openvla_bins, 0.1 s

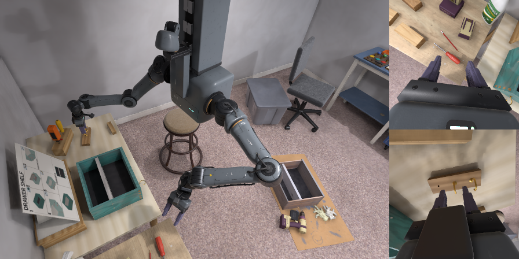R -766 0 1678, -5 69 72, -23 -71 66, 40. L -111 412 1128, -43 88 19, -79 -47 39, 60. Base. Camera 2222, 5 -69 -72

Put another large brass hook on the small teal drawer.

128 134 134 128 128 128 109 128 128 128 128 128 128 164 128 128 128
